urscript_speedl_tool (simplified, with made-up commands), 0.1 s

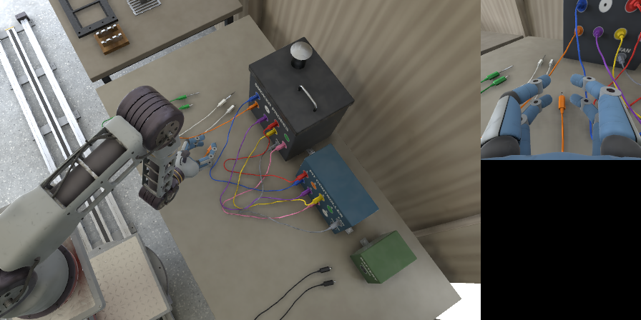R -116 1109 433, 56 34 76, 81 -1 -59, 30, tips 19 -23 147, 18 23 147, -18 23 147, -18 -23 147. Base. Camera 1175, 0 95 32, 100 0 0

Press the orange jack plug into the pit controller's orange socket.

speedl(in_tool([-0.022, -0.001, 0.008, 0.00, 0.00, 0.00]), a=5)
rq_move(195)
set_thumb([0.000, 0.000, 0.000])
set_index([0.000, 0.000, 0.000])
set_middle([0.000, 0.000, 0.000])
set_ring([0.000, 0.000, 0.000])
set_base([0.000, 0.000, 0.00])
